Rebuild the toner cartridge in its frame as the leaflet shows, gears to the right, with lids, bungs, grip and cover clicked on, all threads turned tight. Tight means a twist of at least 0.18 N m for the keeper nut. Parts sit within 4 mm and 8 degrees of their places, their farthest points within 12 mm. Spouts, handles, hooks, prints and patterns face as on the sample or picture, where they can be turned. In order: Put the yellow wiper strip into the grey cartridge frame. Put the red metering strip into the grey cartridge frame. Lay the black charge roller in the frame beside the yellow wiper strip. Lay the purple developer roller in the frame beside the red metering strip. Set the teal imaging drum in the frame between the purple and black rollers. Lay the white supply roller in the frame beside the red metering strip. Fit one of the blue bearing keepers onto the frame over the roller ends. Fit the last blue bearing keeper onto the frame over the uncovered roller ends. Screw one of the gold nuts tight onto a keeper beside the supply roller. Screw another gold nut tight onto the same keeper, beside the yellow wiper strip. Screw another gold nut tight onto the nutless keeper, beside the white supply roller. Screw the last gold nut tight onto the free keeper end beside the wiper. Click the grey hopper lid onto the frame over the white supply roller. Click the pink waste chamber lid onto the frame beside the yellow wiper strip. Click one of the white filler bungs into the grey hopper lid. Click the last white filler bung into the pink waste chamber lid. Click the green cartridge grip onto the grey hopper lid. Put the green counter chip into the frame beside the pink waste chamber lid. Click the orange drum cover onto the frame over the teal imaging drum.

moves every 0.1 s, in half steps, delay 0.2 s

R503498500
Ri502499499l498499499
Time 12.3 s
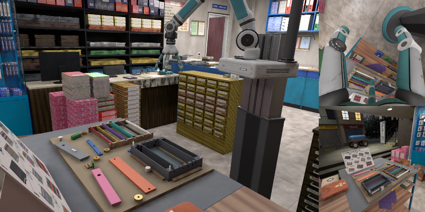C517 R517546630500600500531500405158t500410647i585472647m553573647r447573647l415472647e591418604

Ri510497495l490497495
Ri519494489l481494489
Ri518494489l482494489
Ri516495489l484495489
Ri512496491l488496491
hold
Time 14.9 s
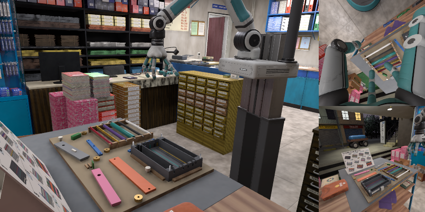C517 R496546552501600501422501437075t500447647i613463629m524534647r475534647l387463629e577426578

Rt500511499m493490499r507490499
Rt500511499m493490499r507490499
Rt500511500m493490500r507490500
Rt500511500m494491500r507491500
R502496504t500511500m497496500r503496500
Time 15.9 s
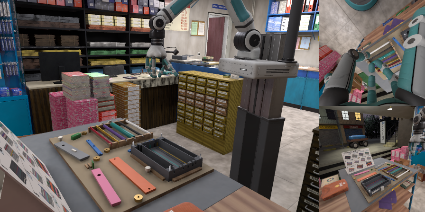C517 R496546551500600500421500438017t500481647i613463629m509512646r491512646l387463629e576426577

Ri500500499m502503502r498503502l500500499 B502500500
Ri501499499l499499499 B507502500
Rt500503498i500499500m497498498r503498498l500499500 B514504500
Rt500502500i501500500m500501500r500501500l499500500 B521505500
Rt500501501 B528506500
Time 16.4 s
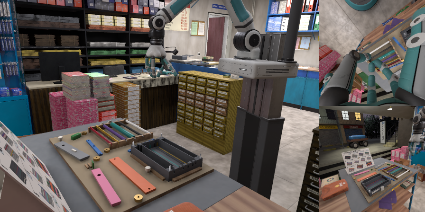C517 R495546550500600500421500438014t500484646i613463629m509511646r491511646l387463629e575426577

B535508500
B540510500
B543511500
Ri502499498l498499498 B546511500
B548511499
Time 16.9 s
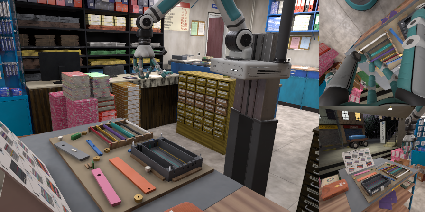C517 R479546540500600500421500438013t500485647i611464631m508512646r492512646l389464631e561426568

B549511499
Ri500500499l500500499 B548512500
B546511500
B543510500
B540509500
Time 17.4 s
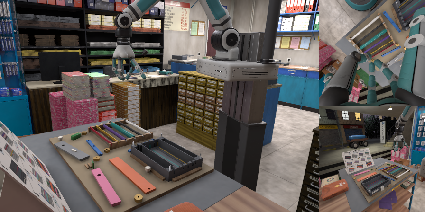C517 R456546526500600500421500438013t500485647i612464630m508512646r492512646l388464630e539426554

Ri500500501l500500501 B535509500
B529507500
Ri500500501l500500501 B522505500
B515503500
B507502500
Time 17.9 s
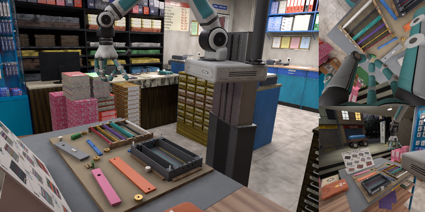C517 R440546516500600501421500438013t500485647i613463629m508512646r492512646l387463629e522426543

Ri501500499l499500499
hold
hold
Ri502499498l498499498
hold
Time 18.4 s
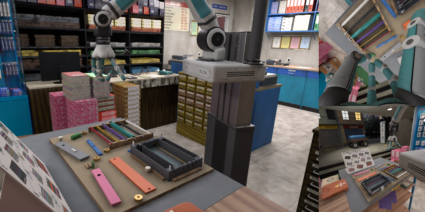C517 R438546515500600500421500438013t500485647i611464631m508512646r492512646l389464631e518426541

hold
hold
R502494504
R496478507
R488466514
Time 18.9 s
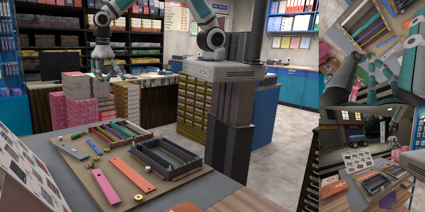C517 R438546515500600500421500438013t500485647i613463629m508512646r492512646l387463629e518426541

R474498527
R462546538
R467588532
R482610518
R495618509
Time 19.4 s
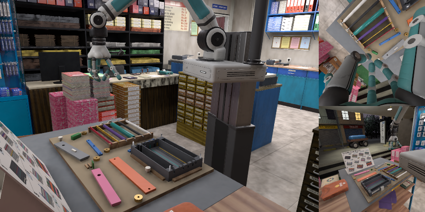C517 R431549520500600500421500438013t500485647i613463629m508512646r492512646l387463629e514429543

R499620507
R500620506
R499618504
R500612503
R503602503
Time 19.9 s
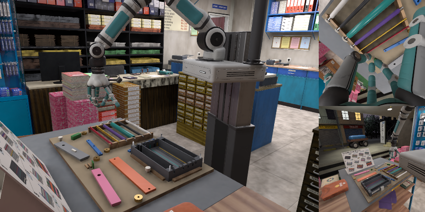C517 R429582522500600500421501438013t500485647i613463629m508512646r492512646l387463629e499443540

R503576503
R502550501
R502526501
R502512501
hold
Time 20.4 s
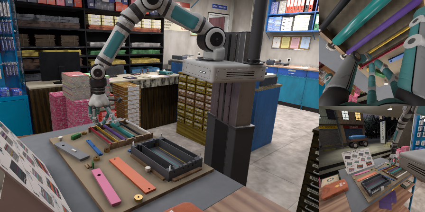C517 R429604522500600500421500438013t500485647i613463629m508512646r492512646l387463629e489458537

hold
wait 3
R506510508
R511520512498500499500
R509526511
R503526505
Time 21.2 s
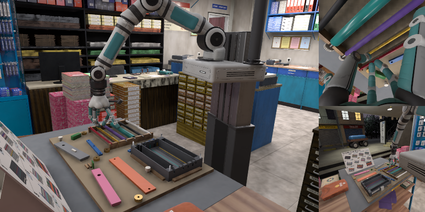C517 R429605523500600500421500438013t500485647i613463629m508512646r492512646l387463629e488460537

R502522501
R502514501
R500504500
R502500501
hold
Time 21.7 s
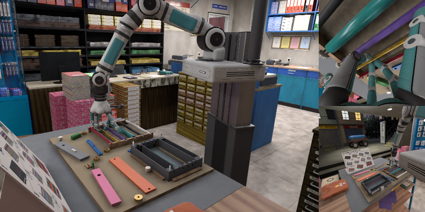C517 R430612524501600500421500438013t500485647i613463629m508512646r492512646l387463629e486464538

hold
Rt500504500m498498500r502498500
Rt500505500m498496500r502496500
Rt500505500m497496500r503496500
Rt500505500m497496500r503496500
Rt500505500m496496500r504496500
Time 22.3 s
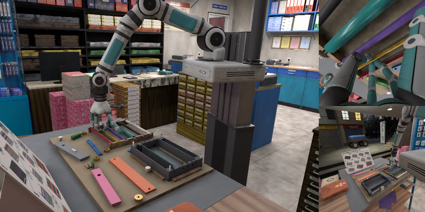C517 R430612524500600500421500438009t500488647i613463629m508510647r492510647l387463629e486465537

Rt500502500m495495502r505495502
Rt500504498i499500501m497497498r503497498l501500501
Rt500509494i497501503m494493493r506493493l503501503
Rt500514491i494502505m491490489r509490489l506502505
Rt500514491i492503507m491489490r509489490l508503507
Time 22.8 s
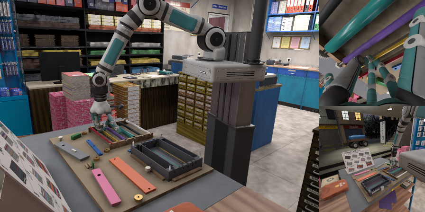C517 R430612524500600500421500438003t500491648i613463629m506507650r494507650l387463629e486464537

hold
R500494503t500512492i494502505l506502505
R500484503i494502505l506502505
R502470501i494502504l506502504
R502464501
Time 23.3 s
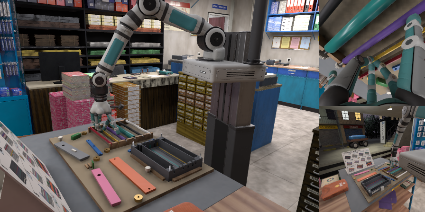C517 R430612524501600500421500438001t500494646i605466636m506508647r494507647l395466636e486464537

R502466501
R502476501i496501502l498499498
R502486501i495502503
hold
R502496501i495501502
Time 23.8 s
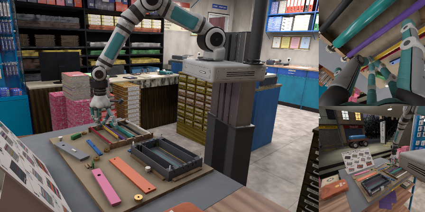C517 R430604524500600500421500438001t500494646i598468641m506508647r494508647l405469643e488459538

hold
hold
Ri497501501
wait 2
R503478503
R508456499
R531446485
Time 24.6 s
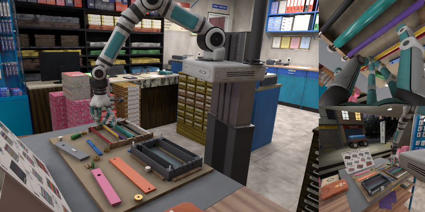C517 R430604524500600500421500438001t500494646i589471645m506508647r494508647l405469643e489459538

R559452469
R582470457
R594488449500500500500
R598498447
R600498449500500500500
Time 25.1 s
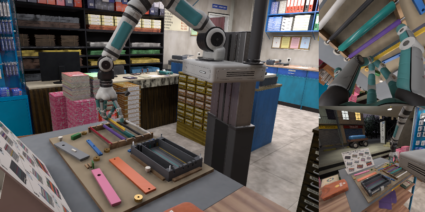C517 R441593518500600500421500439001t500494646i589471645m506508647r494508647l405469643e497447535

R600498449
R601498447
R600498449
R600498449
R598498447500500500500
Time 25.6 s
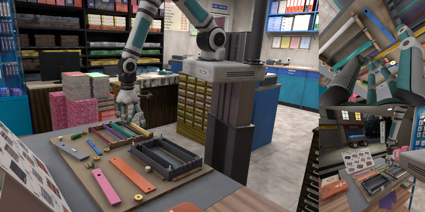C517 R468593503499600500421500439001t500494646i589471645m506508647r494508647l405469643e508439525

R600500449
R600498449
R597500449m491490492r509490492
R587514454
R571528464
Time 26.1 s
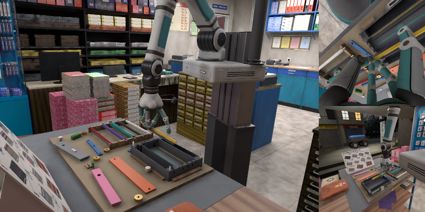C517 R494593488499600501421500439001t500494646i589471645m506508647r494508647l405469643e522435514

R543534481
R517532493
R504522501
R500510503
R500502503
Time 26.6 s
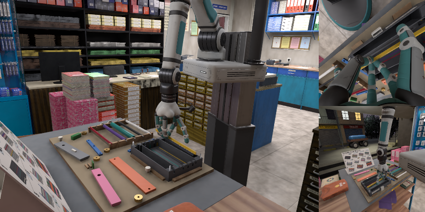C517 R510600480499600501421500439001t500494646i589471645m506508648r494508647l405469643e527439504

hold
hold
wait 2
R502500501
R503504503
R503508503
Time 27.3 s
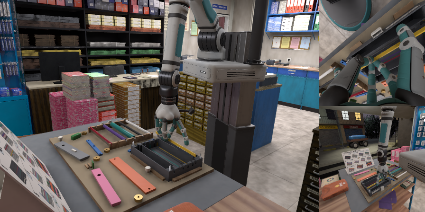C517 R510601480499600501421500439001t500494646i589471645m506508648r494508647l405469643e526441503

R503510503
R502510501
R502510501
R502510501
R500510503
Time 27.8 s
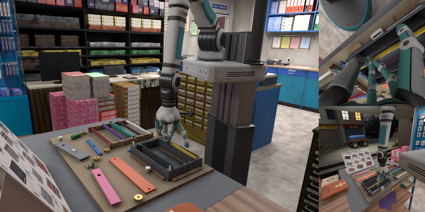C517 R510604480499600501421500439001t500494646i589471645m506508648r494508647l405469643e526443501

R500510503
R500510503
R503506503
hold
hold
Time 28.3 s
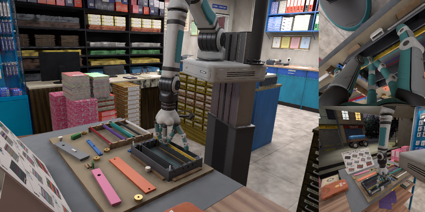C517 R510607480499600501421500439001t500495645i589471645m506508648r494508648l405469643e524445500

R502500504
Rm490489491
hold
R503500505500502500500
hold
hold
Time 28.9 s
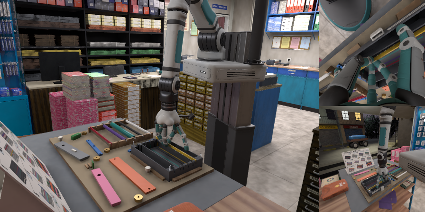C517 R510607480499600501421500439001t500495645i589471645m506508648r494508648l405469643e524446499

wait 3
Rr510489491
hold
hold
R505500504500502500500
R506500505
hold
hold
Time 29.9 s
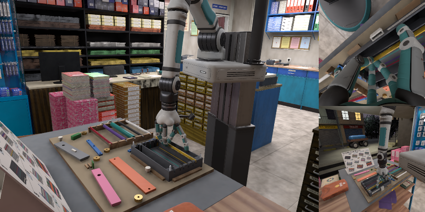C517 R510607480499600501420500440001t500496645i589471645m506509648r494509648l405469643e524446499

R503500505
Rt500509494m489488490
hold
hold
R500498503
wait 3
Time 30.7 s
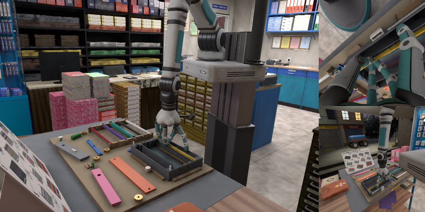C517 R510607480499600501420500440001t500495645i589471645m506509647r494509648l405469643e524446499

Rt500506497m493493495r506493495l497499498
Rt500501499m499499499r501499499l499500500
Rt500499500m500501500r500501500
hold
Rt500498500m500500499r500500499
Rm500500499r499500499l501500500
Rt500494501i504499498m502502499r498502499l497499498
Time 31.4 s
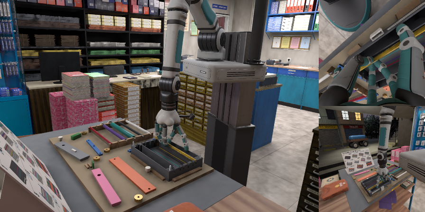C517 R510607480499600501420500440005t500495644i589471645m507511648r493511648l405469643e524446500

Rt500490502i513496493l490497493
Rt500488503i516495491r499501499l488496492
Rt500488504i513496492l487496490
R502494504i511497492l492498494
R498474506t500500501i509497493m500499500l496499496
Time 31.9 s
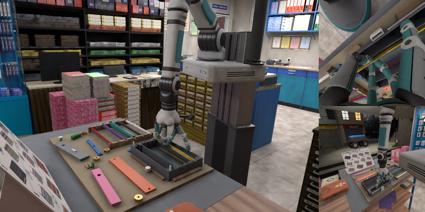C517 R510607480499600501420500440012t500489644i599468640m508512647r492513647l398467638e524445500

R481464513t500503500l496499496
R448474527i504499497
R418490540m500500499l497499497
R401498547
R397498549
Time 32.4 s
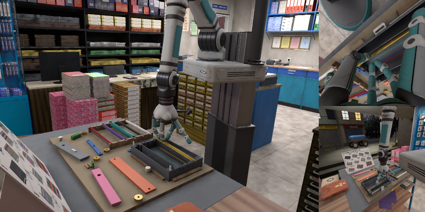C517 R505602483499600501420500440015t500484647i612463630m509512647r492512646l389464631e523442505

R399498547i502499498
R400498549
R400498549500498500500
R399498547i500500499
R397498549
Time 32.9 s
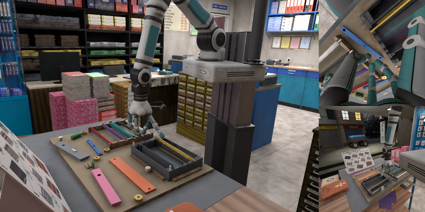C517 R481602494500600500420500440014t500485647i612464630m509512646r492512646l388464629e508445517

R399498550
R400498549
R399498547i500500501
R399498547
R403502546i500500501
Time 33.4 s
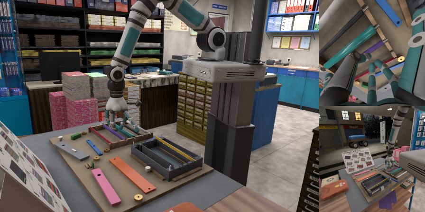C517 R453602506501600500421500439014t500485647i612464629m509512646r492512646l388464629e497451528

R412512543
R432522533
R465528520499498502500i501500499
R489526506
R500516503
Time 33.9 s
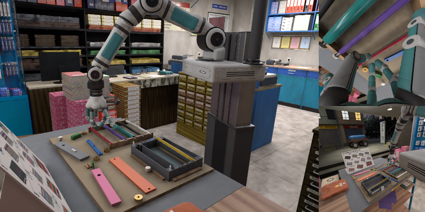C517 R426605518501600500421501439014t500485647i612464630m509512646r492512647l388464629e487463535

R502506501i502499498
hold
hold
hold
hold
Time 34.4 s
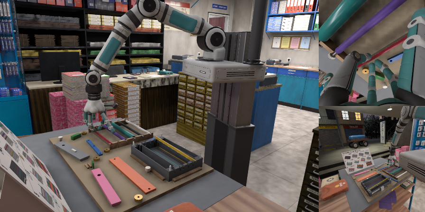C517 R424609519500600500421500438014t500485647i613463629m509512646r492513647l388464629e485466536

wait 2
R500504500
R500510497500502500500
R500512497
R500510500
R502506501
hold
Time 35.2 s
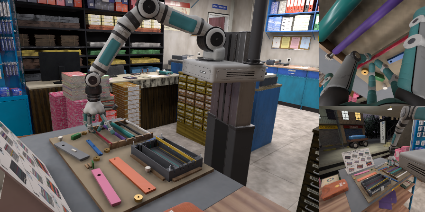C517 R424611518500600500421500439014t500485647i613463629m509512646r492513647l388464629e485468535

hold
Rt500502500m499499500r500498500
Rt500505500m498497500r502496500
Rt500506500
Rt500506500m497496500r503496500
Rt500506500m497496500r503496500
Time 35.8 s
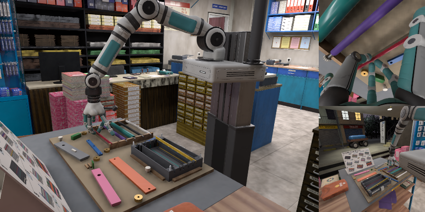C517 R424612518500600500421500439012t500487647i613463629m508511646r492511647l388464629e485469535

Rt500501499m497496500r504496500
Rt500500499m496495502r505494502
R500496503t500504498i499500500r503498498
R502492501t500510496i498501502m495495495r505494494l502500502
R503478503t500515492i496502504m492491489r508491489l504501504
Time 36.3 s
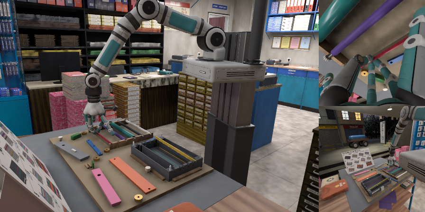C517 R423612518500600500421500439004t500490647i613463629m507508649r494507650l388464629e485469535

R503466503t500516490i494502505m491489488r510488489l506502505
R502464501t500514491i493502506l506502505
R502470501i493502505l506502505
R502482501i494502505l506502505
R500490503l506502504
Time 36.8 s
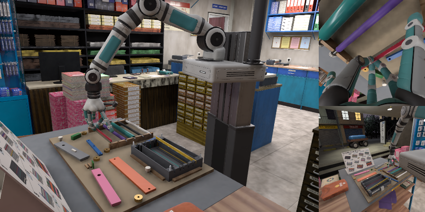C517 R424606518500600500421500439001t500495646i606466635m507508648r495508648l393465634e486464536

Ri495502503l506502504
Ri497501502l506502504
Rl507502504
Ri497501502r509486490l507502504
Ri498501501
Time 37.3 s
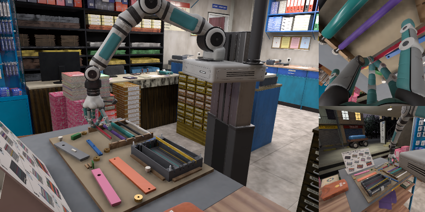C517 R423604518500600500421500439001t500495646i598468641m507508648r495508648l401468640e487463536

Rl504501502
hold
Ri498500501m491488491l503501501
R502494501
R503476503i497501501
R507456498
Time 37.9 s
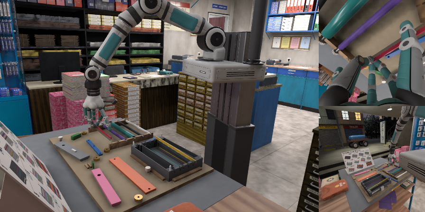C517 R423604518500600500421500439001t500495646i596469642m507508648r495508648l410470645e487463536

R526440485i498501501
R547436470499500502500i496501502r510486489
R570456452499500504500
R585480441
R592496436499500502500
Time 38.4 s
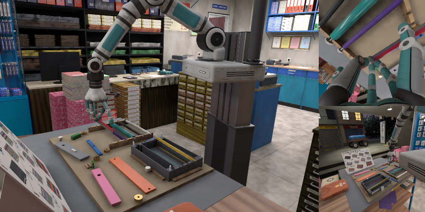C517 R429593515499600499421499439001t500495646i592470644m507508648r495508648l411471645e493453535

R593498435496500502500
R593498435496500502500
R592498436497500503500
R593498438497500503500
R593498438497500503500
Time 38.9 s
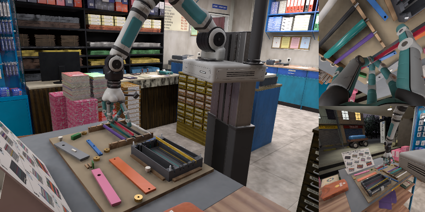C517 R452590498496600498421496439001t500495646i589471645m507508648r495508648l411471645e505443525

R593498438497500503500
R593498438496500502500t501513492m491489491
R592498436496500502500
R589504439497500503500
R576526449
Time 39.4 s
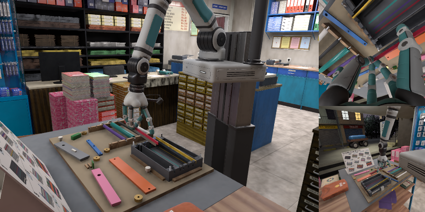C517 R477590480493600496421492440001t500495646i589471645m507508648r495508648l411471645e518438515

R560546462497500500500
R533548481497500500500
R512538495
R502522501
R500508503t501513492m491490492r511486489
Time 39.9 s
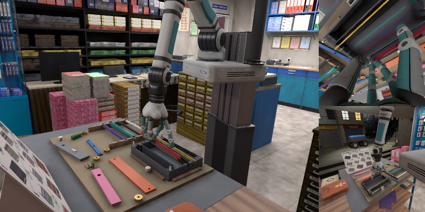C517 R495598468491599495421490440001t500495646i589471645m507508648r495508648l411471645e524442503

R502500504
hold
hold
hold
hold
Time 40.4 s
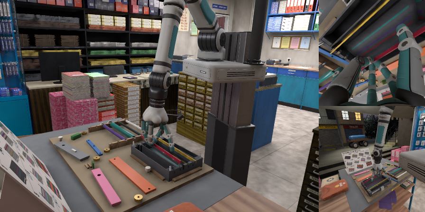C517 R495602468491599495421489440001t500495646i589471645m507509648r495508648l411471645e523445501

R500500503
R500504503
R502508504
R502508504
R500508503t501512492
R500508503t501512492m491490493
R502508501t501513492
